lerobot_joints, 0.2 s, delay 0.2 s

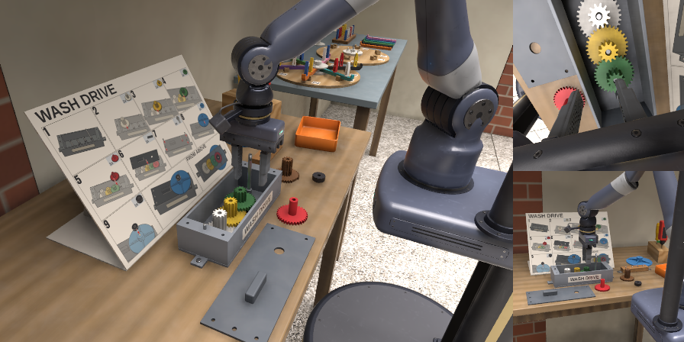R joints -39 35 90 0 55 -52, 406 277 106, 0 0 -100, 100 0 0, 44. Torso joints 496. Base. Camera 154 855 493, 33 -79 -51, -91 -41 4
{"j1.pos": -38.5, "j2.pos": 34.8, "j3.pos": 90.0, "j4.pos": 0.2, "j5.pos": 55.1, "j6.pos": -51.7, "grip.pos": 40, "t1.pos": 495.6, "forward.pos": 0.0, "left.pos": 0.0, "turn_left.pos": 0.0}

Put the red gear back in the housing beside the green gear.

{"j1.pos": -41.8, "j2.pos": 30.8, "j3.pos": 101.8, "j4.pos": 0.1, "j5.pos": 47.4, "j6.pos": -48.4, "grip.pos": 40, "t1.pos": 495.6, "forward.pos": 0.0, "left.pos": 0.0, "turn_left.pos": 0.0}
